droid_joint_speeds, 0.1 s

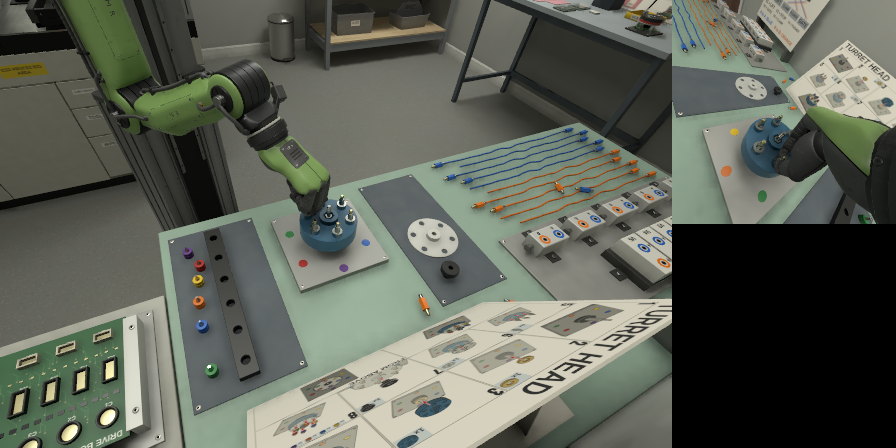R joints 0 1 118 -80 2, 469 -163 942, 0 0 -100, 100 -3 0, 0, tips 14 36 124, 16 57 125, 6 45 63, -10 43 56. Torso joints 830. Base. Camera 701 -514 1365, -30 60 -74, 87 49 5

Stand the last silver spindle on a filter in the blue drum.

[0.02, 0.00, 0.03, -0.05, 0.00, 1.00, -0.005, -0.027, 0.006, -0.005, 0.022, 0.006, 0.000, 0.000, 0.000, 0.000, 0.000, 0.000, 0.000, 0.000, 0.000, 0.00]
